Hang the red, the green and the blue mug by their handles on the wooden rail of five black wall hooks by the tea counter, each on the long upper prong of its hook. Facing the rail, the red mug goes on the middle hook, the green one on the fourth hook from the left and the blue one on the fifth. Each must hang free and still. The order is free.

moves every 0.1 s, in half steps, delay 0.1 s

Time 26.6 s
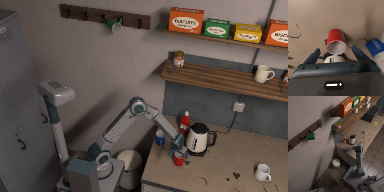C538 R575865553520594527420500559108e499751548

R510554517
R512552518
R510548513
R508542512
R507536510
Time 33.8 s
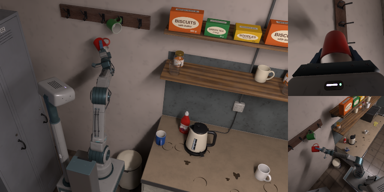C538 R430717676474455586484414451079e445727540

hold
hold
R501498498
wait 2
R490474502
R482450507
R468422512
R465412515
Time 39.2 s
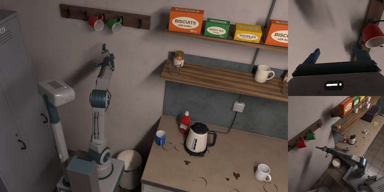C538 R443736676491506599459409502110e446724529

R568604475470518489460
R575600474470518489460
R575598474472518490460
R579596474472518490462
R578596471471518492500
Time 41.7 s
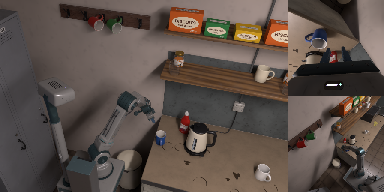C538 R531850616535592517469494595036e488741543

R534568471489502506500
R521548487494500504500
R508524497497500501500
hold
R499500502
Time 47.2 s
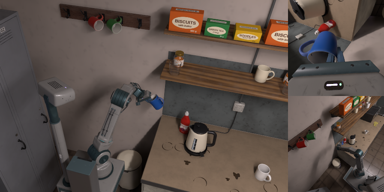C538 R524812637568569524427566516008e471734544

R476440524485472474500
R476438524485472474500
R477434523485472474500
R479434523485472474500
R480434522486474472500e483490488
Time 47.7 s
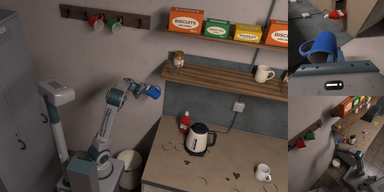C538 R519797643575558534442581489008e465731542

R481432522487476470500
R484430521487476470500
R486426522485476469500
R487424520485478469500
R489422519486480468500
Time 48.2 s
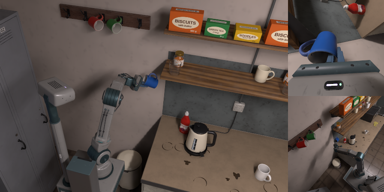C538 R515779649579543543469590468008e461729539

R492422518486480468500
R494420515486480468500
R496418514486482468500
R499414513485484465500
R499414513485486465500
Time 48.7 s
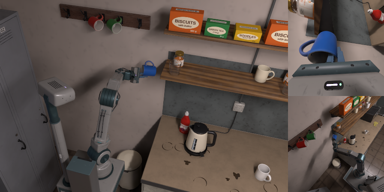C538 R513759653581527552501588453008e457727536

R500414509486486463500
R501410507487488464500
R505410504486490463500
R507408503486492463500
R509410500486492463500
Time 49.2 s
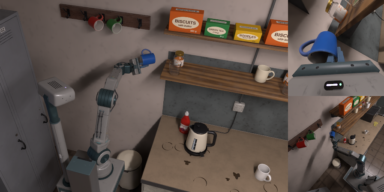C538 R514737655582509557532576443008e454726534

R506406496486494463500
R506404496486494461500e500498489
R508404497486496461500
R511402496486498463500
R507398499487498464500
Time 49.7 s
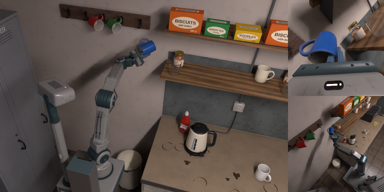C538 R516714654579491560555553436008e453726532

R507394503487498464500
R509396508491500466500
R513414515493500475500
R510438517497500486500
R504466511501500494500
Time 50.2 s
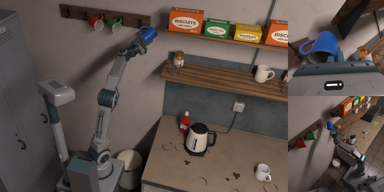C538 R518692656575478562566533432008e457727536

hold
hold
hold
R502500501
R495488502
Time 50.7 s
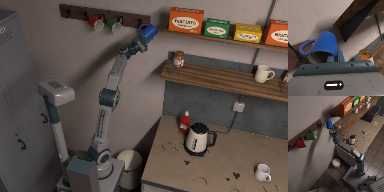C538 R518690657575477562566532432008e457728537

R480470506
R464450513503498499500
R453436523
R457436534503496499500
R471452546503496499500
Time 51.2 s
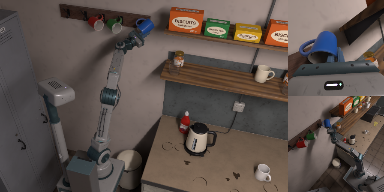C538 R510678661574476563567533433008e458730545

R486478546
R498506539
R502522525
R502528516499502502500
R500530515496504505500e507508514
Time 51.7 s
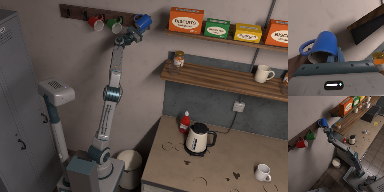C538 R509680669574476563567533434008e460735555

R498530514493504506500e506510516
R500528511493504506500e503508512
R498524505495504507500
R496522505496504505500
R496520505496504505500
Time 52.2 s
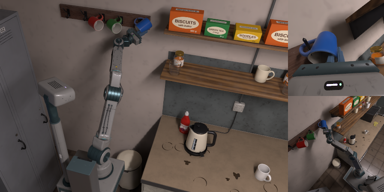C538 R508687672577484561563532429008e460737558

R497514501
R498506499
R498500499500500500500
hold
hold
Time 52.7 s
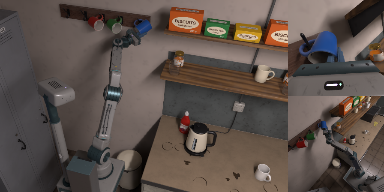C538 R508689673578486561562532428008e460737558

R500500500500500500540
R500500500500500500540
R500500500500500500540
R500500500500500500518
hold
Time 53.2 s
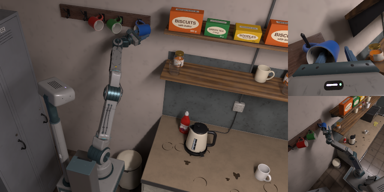C538 R508689673578486561562532428065e460737559

R500500500
R497500501
R487494501
R472490499
R460492487
R456500472
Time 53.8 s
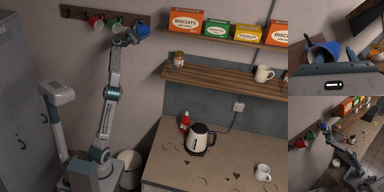C538 R504688673578486561562532428065e458736558

R451506457
R448510449
R448518444
R450526439
R462536433
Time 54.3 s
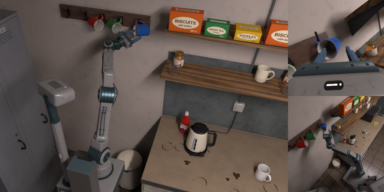C538 R492690661578485561562532428065e451728541

R471542433
R484542443
R491534457
R497520477
R500508491
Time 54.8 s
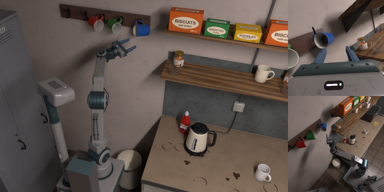C538 R486700647578486561562532428065e442723525

hold
hold
hold
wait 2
R499500502
hold
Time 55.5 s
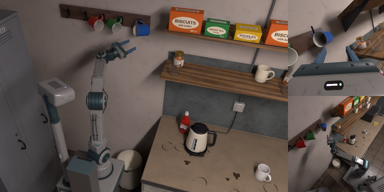C538 R486700647578486561562532428065e442723525

hold
hold
hold
hold
hold
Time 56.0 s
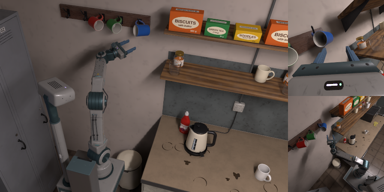C538 R486700647578486561562532428065e442723525

hold
hold
hold
hold
hold
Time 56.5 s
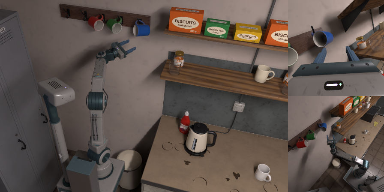C538 R486700647578486561562532428065e442723525

done
